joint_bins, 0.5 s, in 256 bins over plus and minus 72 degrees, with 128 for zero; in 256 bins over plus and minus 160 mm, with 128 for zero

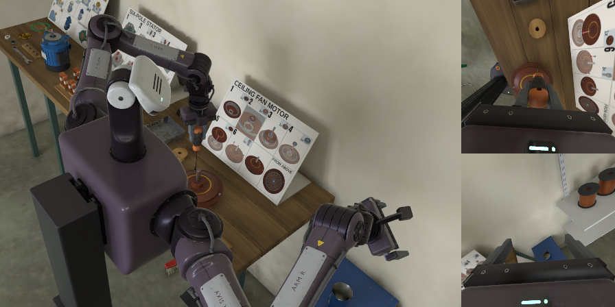R joints 81 112 -53 127 -60 -4 -39, 464 -462 426, 81 -9 -57, -34 -88 -33, 110. L joints 126 49 -131 107 -70 19 35, 465 259 207, -1 -3 -100, 95 -31 0, 31. Torso joints 820. Base. Camera -334 -700 1266, 53 52 -67, 75 -65 9

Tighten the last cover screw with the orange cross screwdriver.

128 128 128 128 128 128 128 255 129 124 125 126 127 131 26 51 127 128 128 128
